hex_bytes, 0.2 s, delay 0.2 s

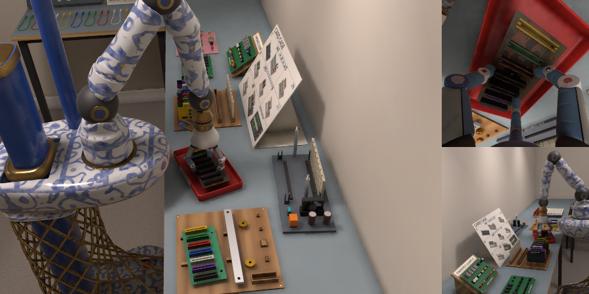R -75 970 1122, 2 100 1, 92 -2 38, 72, tips 0 -46 146, 36 22 147, -36 23 146. Base. Camera 1003, -2 63 78, 100 3 0

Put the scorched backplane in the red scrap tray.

7FA7FD80180080080099B800800800800800800800800800800800800
